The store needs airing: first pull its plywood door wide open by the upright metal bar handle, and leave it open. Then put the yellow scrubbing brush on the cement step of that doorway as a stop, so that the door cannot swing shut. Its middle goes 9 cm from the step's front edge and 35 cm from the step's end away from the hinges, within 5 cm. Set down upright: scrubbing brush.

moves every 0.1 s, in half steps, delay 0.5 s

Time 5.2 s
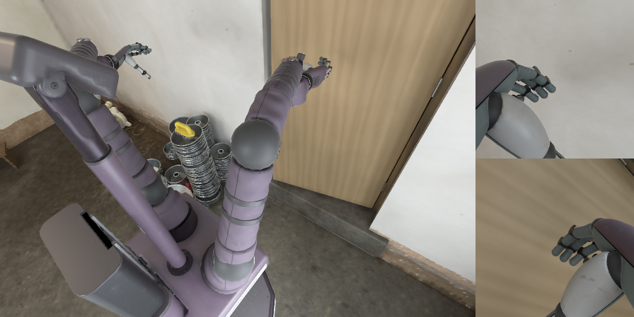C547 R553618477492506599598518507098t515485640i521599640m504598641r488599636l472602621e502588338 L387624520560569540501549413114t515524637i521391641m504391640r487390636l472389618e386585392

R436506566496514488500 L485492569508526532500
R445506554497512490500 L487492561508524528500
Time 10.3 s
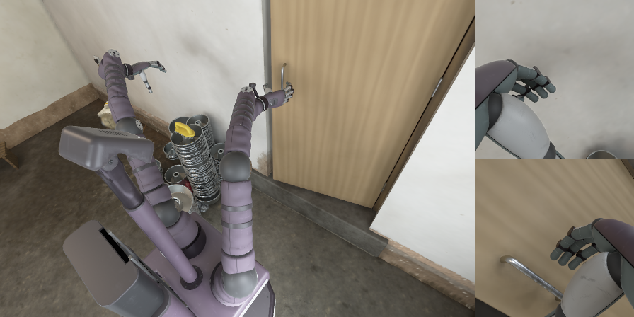C547 R530662510515513598599500484078t515496640i521588640m504589641r488589636l473591621e486644372 L378662549533589530447544427114t515524637i521391641m504391640r487390636l472389618e379650437

R511498517t500505500i500488500m500488500r500488500l500488500
R506498508t500506500i500488500m500487500r500488500l500488500
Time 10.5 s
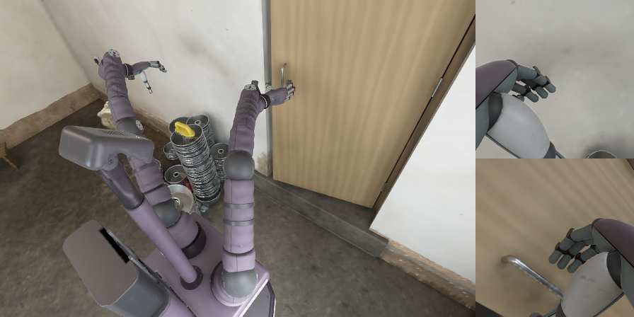C547 R533662515516513598599500484066t515501640i521582640m504582641r488583636l473585621e488648376 L378662549533589530447544427114t515524637i521391641m504391640r487390636l472389618e379650437

R504498503t500508500i500493500m500493500r500490500l500495500
Rt500511500i500495500m500494500r500494500l500495500
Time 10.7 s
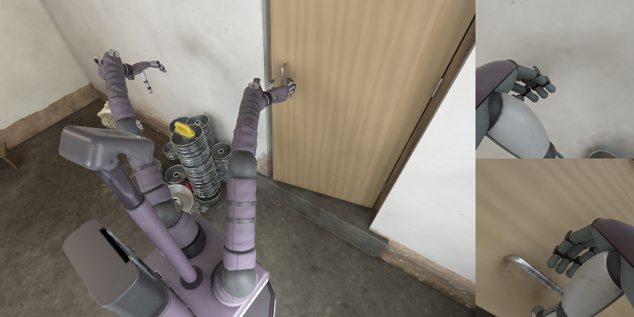C547 R535662519516513598599500484050t515509640i521573640m504574641r488575636l473577621e490652380 L378662549533589530447544427114t515524637i521391641m504391640r487390636l472389618e379650437

Rt500512500i500497500r500497500l500497500
Rt500503499m500498499
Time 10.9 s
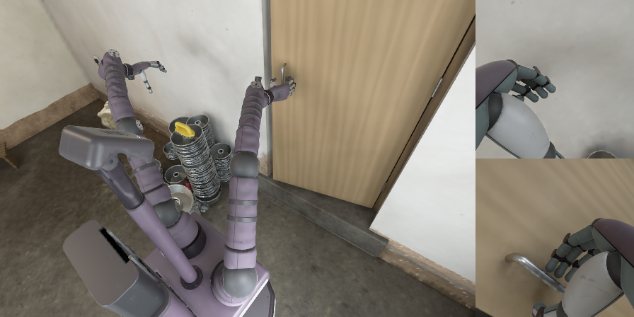C547 R537662522516514598599500484039t515512640i521566641m504566641r488567636l473569621e491655383 L378662549533589530447544427114t515524637i521391641m504391640r487390636l472389618e379650437

Rt501511497i499492497m500496498
Rt502519494i499489495m500494497r500496498
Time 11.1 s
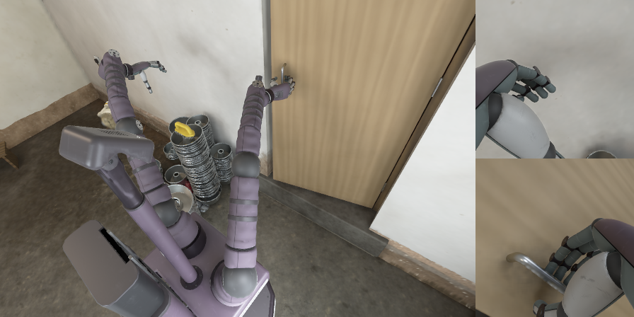C547 R537662523516513598599500484028t515515640i521558641m504559641r487560636l473561621e492657384 L378662549533589530447544427114t515524637i521391641m504391640r487390636l472389618e379650437

Rt502520494i499489496m500494498
Rt501512496i499491497m500493498l500491500
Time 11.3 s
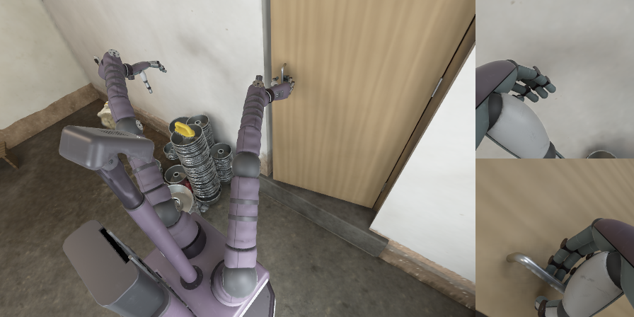C547 R538662523516513598599499484019t515521640i521555641m504555641r487554636l473559621e492657384 L378662549533589530447544427114t515524637i521391641m504391640r487390636l472389618e379650437

Rt500503499i500495499m500497500r501499500l500490500
Rt500498501i500497500m500499501l500491500
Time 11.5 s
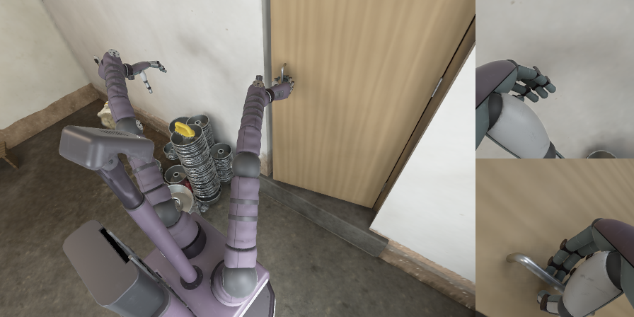C547 R538662523516513598599499484011t515527640i521553641m504553641r487554636l473556621e492657384 L378662549533589530447544427114t515524637i521391641m504391640r487390636l472389618e379650437

R495498491t501505499i499494498m500499501r500499500l500497499
R491498482503498501500t502517494i498489495m500496498r500498499l501496498
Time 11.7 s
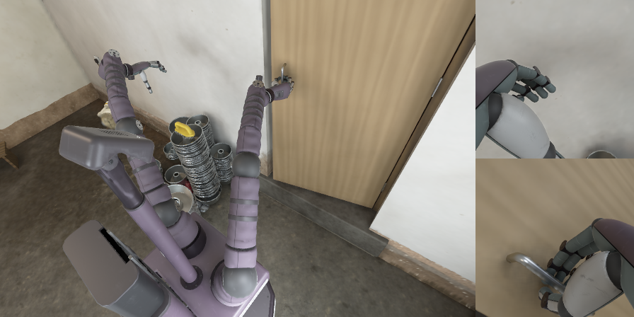C547 R538662523516513598599499484000t516535637i520547638m504550639r487554636l473556621e492657384 L378662549533589530447544427114t515524637i521391641m504391640r487390636l472389618e379650437

R485498467503494501500t503523490i498486493m500494497r500497499l501495498
R481498451501490502500l501496498
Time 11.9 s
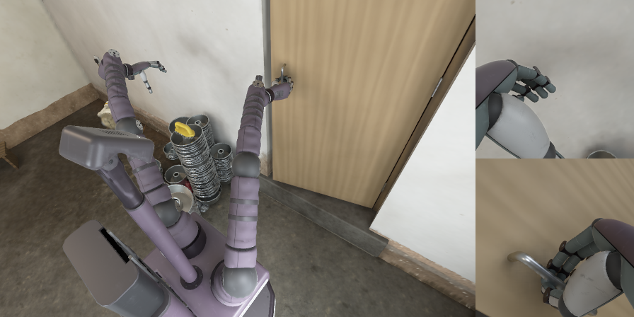C547 R537662524516513598599499484000t515538636i521547639m504546638r487551635l472554621e492657384 L378662549533589530447544427114t515524637i521391641m504391640r487390636l472389618e379650437

R476496434500486500500t503523490i498484492m501494497
R473498417501484502500m501494498
